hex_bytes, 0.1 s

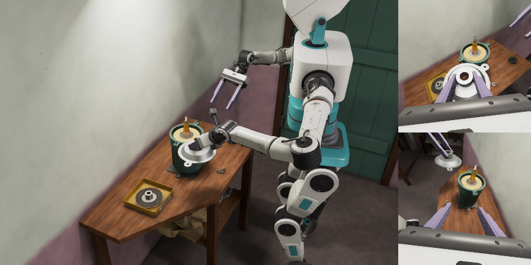R 91 996 1630, -49 66 -57, -76 0 65, 82. L -19 986 1307, -43 67 60, 82 0 58, 48. Base. Camera 1252, -1 58 82, 100 1 0

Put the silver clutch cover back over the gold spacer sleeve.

6D67D77B67EC7FB8195CA90C82779A7E880280CB4E800800800
